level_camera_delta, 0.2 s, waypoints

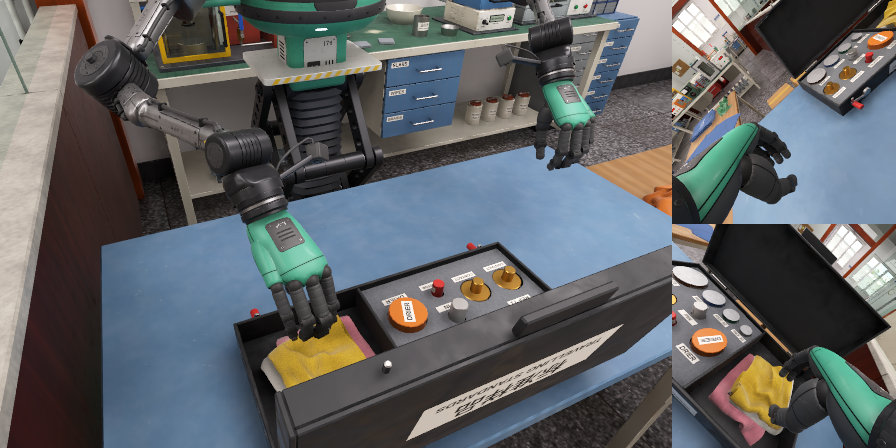R -32 434 380, 5 100 -8, 59 -10 -80, 44, tips 15 19 124, 21 77 126, 4 79 125, -12 77 122, -27 79 110. L 408 402 734, 0 100 -1, -27 1 96, 24, tips 15 -27 124, 21 -67 126, 4 -66 125, -13 -67 122, -28 -68 109. Base. Camera 546, 0 61 79, 100 -1 0

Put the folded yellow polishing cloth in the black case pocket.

R497529505501501501497t500502500i500498500m500499500r500500500l500499500 L500500500500500500501t500500500i500501499m500500500r500500500l500500500 B500500500
